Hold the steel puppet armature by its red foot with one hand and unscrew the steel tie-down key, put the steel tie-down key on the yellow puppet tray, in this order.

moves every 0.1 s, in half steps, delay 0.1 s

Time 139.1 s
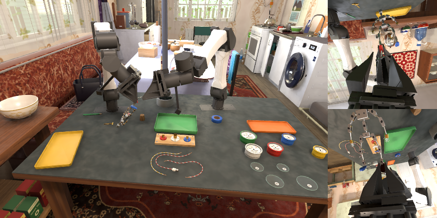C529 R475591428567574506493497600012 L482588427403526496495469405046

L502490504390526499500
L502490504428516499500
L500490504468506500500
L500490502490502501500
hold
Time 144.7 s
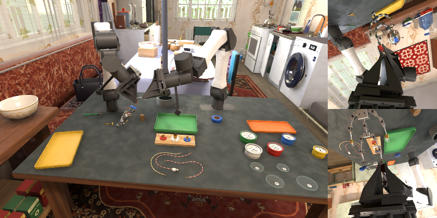C529 R474591428566575506494497600012 L482589427403525496494463407004

L500502496616470504500
L501500492614470503507
L499500490614470505500
L503506492616470504500
L506514494618470502500
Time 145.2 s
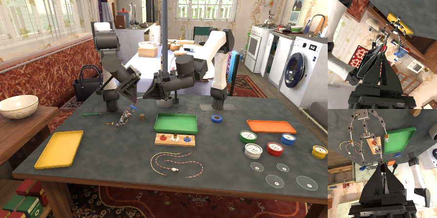C529 R474591428566575506494497600012 L481588427403524496517556419004

L508518495620470500506
L510518495620470500500
L512520497622470500500
L512518499620470500500
L512512501614474501500
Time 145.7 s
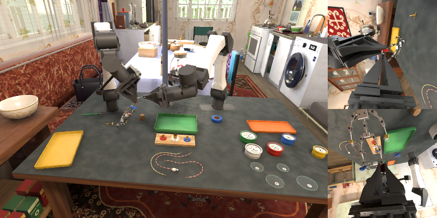C529 R475591428567574507494497600012 L481587427403523495523597505004

L512504505598478502500
L512504505562486502500
hold
hold
hold
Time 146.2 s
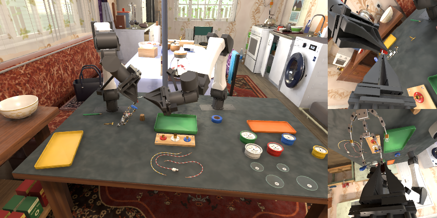C529 R475591428567574507493497600012 L482586426403523494516581557004

L510502505486506497540
L510500505464512496540
L506498506430520493540
L498490504398526495500
L496482502378532498500
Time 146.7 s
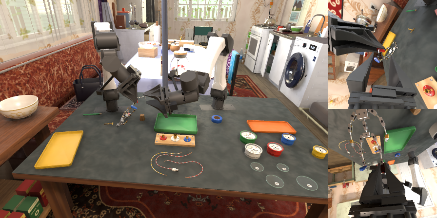C529 R475591428567574507493497600012 L482589427403526496524593527046

L498482500374532498500
L498488504378532496500
L500494506378532496500
L498488502376532498500
L498480498372530500500
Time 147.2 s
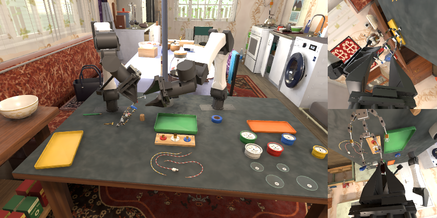C529 R475591428567574507493497600012 L482590427403526496521568429046

L498482500372530498500
L502492504376530496500
L502498504376530496500
L502498504378530496500
L502494504380528496500
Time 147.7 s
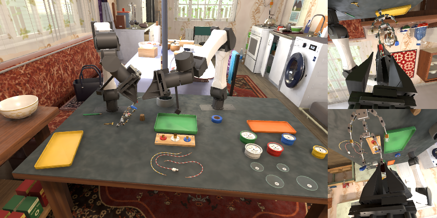C529 R475591428567574507493497600012 L482588427403524496496469405046

L502490504390526497500
L502490504426518499500
L500490502466508502500
hold
hold
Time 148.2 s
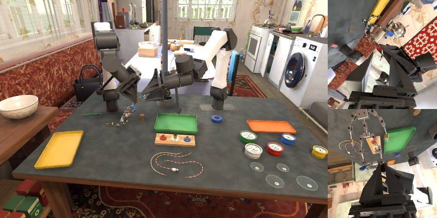C529 R475591428567574507493497600012 L482588427403525496482421442046

L500500500510496501460
L500508496526494500500
L498506496548488499500
L496502494570482501500
L498504496594476502497
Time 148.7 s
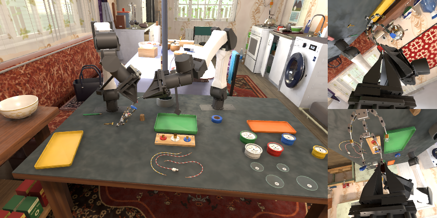C529 R475591428567574507494497600012 L482589427403525496486435425005

L498504496608472503500
L500504496614470503500
L500504494618470504507
L501502490616470504500
L501500490614470503500
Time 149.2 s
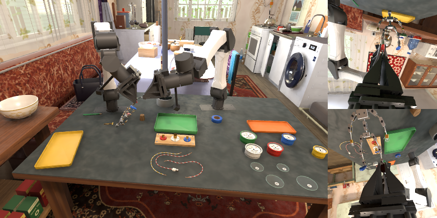C529 R474591428566575506494497600012 L482588427403524496508520402004

L505506490616470504500
L508514495620470502500
L512516495622470500500
L516516495624470500500
L520512497622470502500
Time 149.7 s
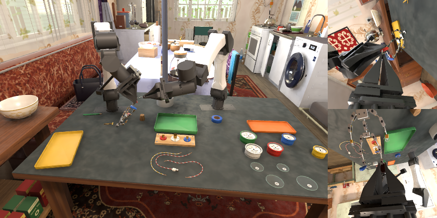C529 R475591428567574506494497600012 L481587427403523496523591465004

L524508500620472502500
L524504500612474503500
L524502502600478504500
L522502503564488502500
hold
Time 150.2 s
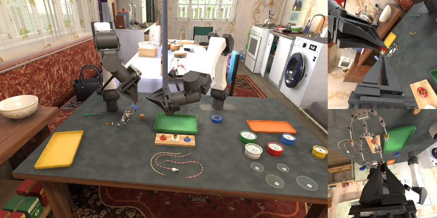C529 R475591428567574507493497600012 L484588426403524494517582554004

hold
hold
R491498481494508504500 L514484507
R488500475496516506500 L528482508
R484502465498528506500 L548480507
R483504459500538506500 L560480508
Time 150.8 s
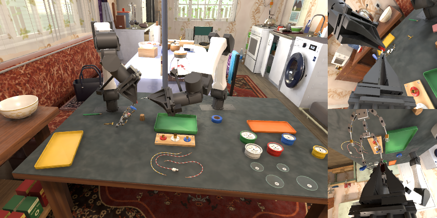C529 R474592426566575504497497600012 L487587426403524495517580558004

R481508455502546506500 L554484507
R479510455502552506500 L540488509
R477508452501554508500 L523494510
R477506450501554508500
R475504450502554506500 L508496507
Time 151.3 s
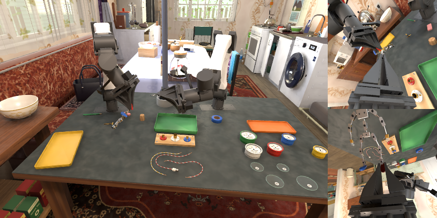C529 R470594417558579484534494594012 L496584427403524495516580558004

R475508448504554506500
R475512448505554508500
R477512446503554508500
R478504442501556508500
R478498440500556506500
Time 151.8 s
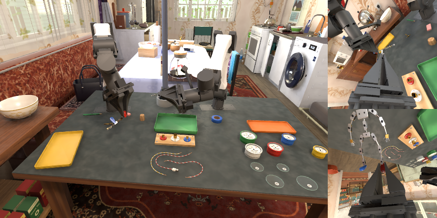C529 R465598408541585467571493570012 L496584427403524495517580558004

R476498438500556506500
R478502442499554508500
R476508442499554508500
R476514442501554508500
R478528442501554508500
